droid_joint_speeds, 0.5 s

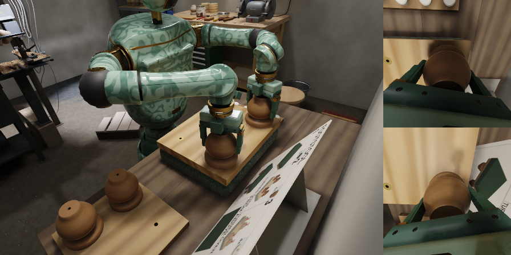R joints 115 38 -102 92 -112 102 -85, 557 -198 129, 1 1 -100, 96 28 1, 97. L joints 102 17 -83 82 -132 119 103, 557 60 126, 0 0 -100, 98 -20 0, 96. Torso joints 229. Base. Camera 847 -623 568, -56 59 -58, 75 65 -7

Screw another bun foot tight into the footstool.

[-0.18, 0.01, 0.25, -0.01, -0.24, 0.20, 1.98, 0.21, 0.16, 0.01, -0.25, 0.00, 0.32, -0.27, -1.93, 0.22, 0.002, 0.000, 0.000, 0.000]
